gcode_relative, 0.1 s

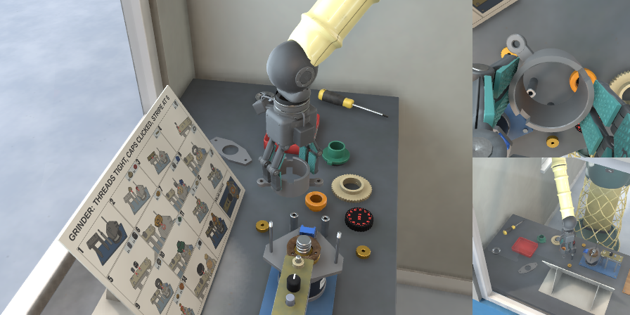R 846 -159 126, -1 0 -100, -80 -60 1, 76. Base. Camera 845 585 760, 11 -77 -63, -99 -10 -5

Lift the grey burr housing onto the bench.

G91 G1 X2.8 Y-16.8 Z-14.9 A-0.1 B0.1 C1.4 S66.5
